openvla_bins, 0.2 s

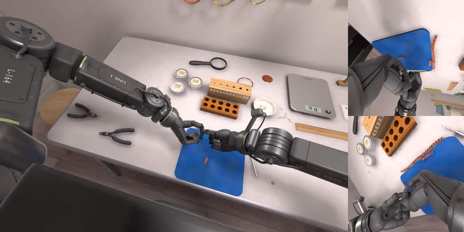R 96 51 547, -94 -19 27, 22 25 94, 0, tips 14 34 90, 16 43 92, 6 37 57, -8 35 51, -18 34 46. L 99 55 548, 100 6 4, 7 -92 -38, 0, tips 15 -34 90, 17 -43 92, 5 -37 57, -8 -34 50, -18 -34 46. Camera 1325, 0 -54 -84

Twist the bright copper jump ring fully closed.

127 128 128 122 127 140 0 128 129 128 128 128 128 128 128 128 128 129 127 128 128 128 128 128 128 128 128 128 0 128 128 128 128 128 128 128 128 127 127 127 127 129 128 127
